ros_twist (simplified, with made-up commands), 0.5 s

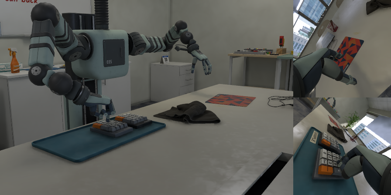R 440 -362 48, 8 31 -95, 49 82 31, 0, tips 18 37 67, 14 40 105, 5 36 62, -8 34 55. L 377 378 128, 1 0 -100, -100 8 -1, 77, tips 12 6 104, 17 -82 106, 4 -85 105, -11 -85 102. Base. Camera 1171 -1070 334, -61 77 -20, 78 62 -1

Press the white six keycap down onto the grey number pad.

right_twist: {linear: {x: -0.005, y: 0.000, z: -0.039}, angular: {x: 0.00, y: 0.00, z: 0.00}}
right_gripper: {position: 0.000}
right_thumb: {thumb_x: 0.000, thumb_y: 0.000, thumb_z: 0.000}
right_index: {index_x: 0.000, index_y: 0.000, index_z: 0.000}
right_middle: {middle_x: 0.000, middle_y: 0.000, middle_z: 0.000}
right_ring: {ring_x: 0.000, ring_y: 0.000, ring_z: 0.000}
left_twist: {linear: {x: -0.002, y: 0.002, z: 0.000}, angular: {x: 0.00, y: 0.00, z: 0.00}}
left_gripper: {position: 0.077}
left_thumb: {thumb_x: 0.000, thumb_y: 0.000, thumb_z: 0.000}
left_index: {index_x: 0.000, index_y: 0.000, index_z: 0.000}
left_middle: {middle_x: 0.000, middle_y: 0.000, middle_z: 0.000}
left_ring: {ring_x: 0.000, ring_y: 0.000, ring_z: 0.000}
cmd_vel: {linear: {x: 0.000, y: 0.000}, angular: {z: 0.000}}
